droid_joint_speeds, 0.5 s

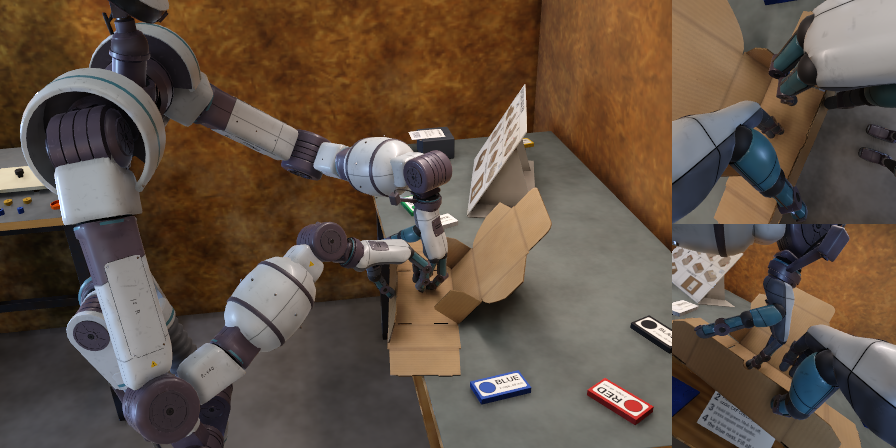R joints 21 26 -35 126 0 -64 41, 574 -27 82, 30 19 -94, 93 15 33, 45, tips 22 25 153, 30 91 155, 6 90 154. L joints 58 27 -54 96 51 -104 14, 591 87 65, -49 39 -78, -61 48 63, 119, tips 21 14 152, 30 -125 155, 6 -130 155. Torso joints 539. Base. Camera 487 -1345 946, -4 88 -47, 100 0 -7

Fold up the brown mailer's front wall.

[-0.18, 0.07, 0.00, 0.15, -0.21, 0.14, 0.00, 0.67, 0.000, 0.000, 0.000, 0.000, 0.000, 0.000, 0.000, 0.000, 0.000, 0.00, 0.00, 0.00, 0.00, 0.00, 0.00, 0.00, 0.00, 0.000, 0.000, 0.000, 0.000, 0.000, 0.000, 0.000, 0.000, 0.000, 0.000, 0.000, 0.000, 0.000]
